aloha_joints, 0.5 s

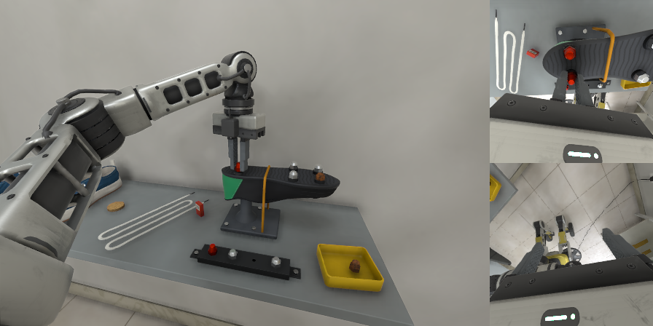R joints -1 142 37 91 -32 110 -149, 302 -268 343, 0 0 -100, 0 -100 0, 110. L joints 118 52 -97 77 -76 108 -147, 479 339 173, 0 0 -100, 11 -99 0, 16. Torso joints 241. Base. Head 36 21. Camera 115 55 354, 75 55 -36, 59 -81 0
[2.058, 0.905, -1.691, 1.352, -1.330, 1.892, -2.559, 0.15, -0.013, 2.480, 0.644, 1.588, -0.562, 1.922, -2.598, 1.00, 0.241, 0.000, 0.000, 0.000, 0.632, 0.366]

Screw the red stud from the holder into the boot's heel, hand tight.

[2.056, 0.908, -1.691, 1.357, -1.331, 1.889, -2.919, 0.25, -0.012, 2.478, 0.642, 1.595, -0.563, 1.918, -2.596, 1.00, 0.243, 0.000, 0.000, 0.000, 0.632, 0.366]
